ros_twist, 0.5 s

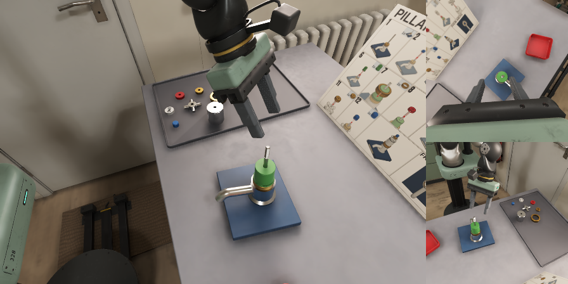R 675 -33 239, 28 -34 -90, -77 -64 0, 55. Base. Camera 527 -292 530, 13 63 -76, 95 -31 -9

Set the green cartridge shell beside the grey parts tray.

twist: {linear: {x: -0.003, y: -0.038, z: -0.046}, angular: {x: 0.00, y: 0.00, z: 0.00}}
gripper: {position: 0.055}
cmd_vel: {linear: {x: 0.000, y: 0.000}, angular: {z: 0.000}}
